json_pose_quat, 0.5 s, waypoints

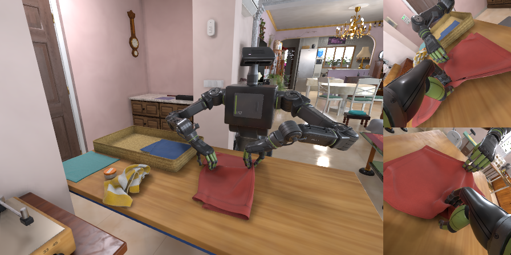R 441 -112 828, -1 4 -100, 0 100 4, 51, tips 15 14 124, 21 79 125, 4 79 125, -13 80 122, -28 82 109. L 440 97 883, 0 -15 -99, -1 99 -15, 0, tips 17 -31 123, 21 -46 124, 5 -46 125, -12 -47 122, -28 -49 110. Base. Camera 1220 215 1295, -84 -44 -31, -46 89 -1
{"right": {"position": [0.441, -0.112, 0.828], "rotation": [0.003, 0.001, -1.000, -0.022], "gripper": 0.051, "thumb": [0.015, 0.014, 0.124], "index": [0.021, 0.079, 0.125], "middle": [0.004, 0.079, 0.125], "ring": [-0.013, 0.080, 0.122], "little": [-0.028, 0.082, 0.109]}, "left": {"position": [0.440, 0.097, 0.883], "rotation": [0.003, 0.007, -0.997, 0.076], "gripper": 0.000, "thumb": [0.017, -0.031, 0.123], "index": [0.021, -0.046, 0.124], "middle": [0.005, -0.046, 0.125], "ring": [-0.012, -0.047, 0.122], "little": [-0.028, -0.049, 0.110]}, "base": [0.000, 0.000, 0.000]}

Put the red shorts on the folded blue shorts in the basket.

{"right": {"position": [0.440, -0.111, 0.820], "index": [0.021, 0.080, 0.125], "ring": [-0.013, 0.080, 0.121]}, "left": {"thumb": [0.018, -0.058, 0.112], "index": [0.019, -0.031, 0.117], "middle": [0.005, -0.038, 0.120]}, "base": [0.000, 0.000, -0.001]}
